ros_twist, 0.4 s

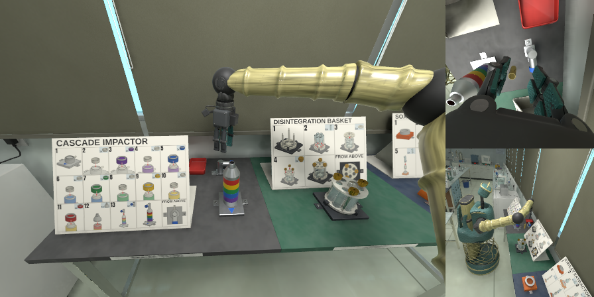R 661 81 184, 0 3 -100, 95 -32 -1, 46. Base. Camera 139 12 472, 85 12 -51, 14 -99 0

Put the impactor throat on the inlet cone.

twist: {linear: {x: 0.074, y: 0.026, z: -0.095}, angular: {x: 0.02, y: -0.01, z: 0.73}}
gripper: {position: 0.046}
cmd_vel: {linear: {x: 0.000, y: 0.000}, angular: {z: 0.000}}
